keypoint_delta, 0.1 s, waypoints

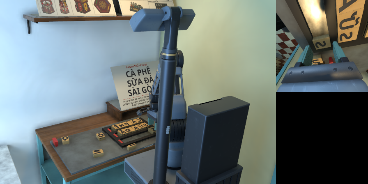R 124 723 1363, 0 100 0, -52 0 86, 60. Base. Camera 790, 1 35 94, 100 -4 0

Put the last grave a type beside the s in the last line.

R527497511481501487520501514 B500500500
